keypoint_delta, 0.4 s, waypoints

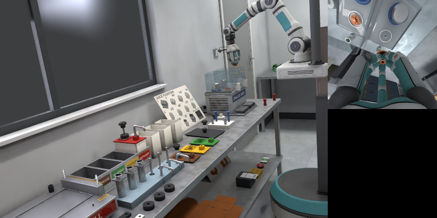R 530 242 2443, 8 100 -2, 87 -6 49, 10, tips 0 -12 146, 12 -5 146, 8 11 146, -8 10 146, -11 -3 146. Base. Camera 616, -3 21 98, 99 14 0

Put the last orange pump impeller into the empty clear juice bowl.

R494611515507500506490501497t500511493i483509488m490486489r513486488l517503489 B500500500
